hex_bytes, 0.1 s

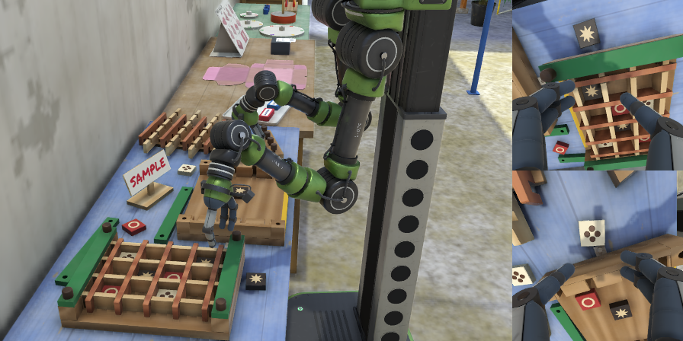R -30 812 1692, 1 100 -1, 94 -1 -33, 60, tips 0 -40 145, 12 38 147, -12 38 147. L -82 760 1113, 0 100 0, -38 0 -92, 59, tips 0 39 145, 12 -38 146, -12 -38 146. Base. Camera 914, 0 47 88, 100 -1 0

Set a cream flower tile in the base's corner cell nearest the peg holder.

8357FC8C780C803811844800800800800800800800800800800800800800800800876800800800800800800800800800800800800
